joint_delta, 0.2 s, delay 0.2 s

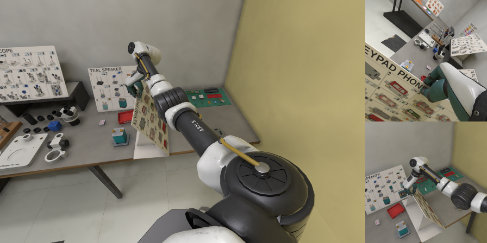R joints 71 22 38 41 -94 -62, 640 -369 262, 0 -2 -100, 63 77 -1, 0, tips 15 34 124, 21 48 125, 4 48 124, -13 48 122, -27 52 109. Torso joints 448. Base. Head -48 45. Camera 48 -64 703, 47 -52 -71, -74 -67 0

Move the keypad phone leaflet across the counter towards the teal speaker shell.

R487505511514503501503t500497500i500504501m500504500r500505501l500502500 B500500500
